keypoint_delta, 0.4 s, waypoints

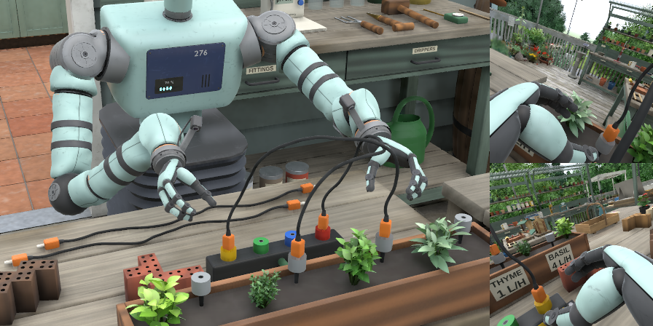R -75 583 1065, 73 46 -51, -53 -10 -84, 51, tips 14 8 105, 20 71 106, 6 71 106. L 240 518 1011, -32 42 -85, -93 4 36, 51, tips 13 -8 105, 20 -71 106, 6 -72 105. Camera 684, 0 42 91, 100 -1 0

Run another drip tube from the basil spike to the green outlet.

R435441484447578552480560530t500499500i500501500m500501500 L475475551514585573505567540t500502500i500500500m500501500
